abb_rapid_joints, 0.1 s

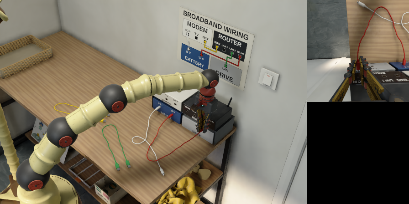R joints 4 39 15 44 0 81 -23, 797 -47 131, 0 0 -100, -33 94 0, 11. Torso joints 30. Camera 24 -1048 1277, 36 69 -62, 89 -45 0
MoveAbsJ [3.6,38.8,15.2,44.4,0.1,81.3,-23.0], vmax, fine, tool0;
g_MoveTo 10.6;
Set_torso [29.6];

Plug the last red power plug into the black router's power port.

MoveAbsJ [3.5,39.8,14.7,43.4,0.1,81.9,-23.3], vmax, fine, tool0;
g_MoveTo 0.0;
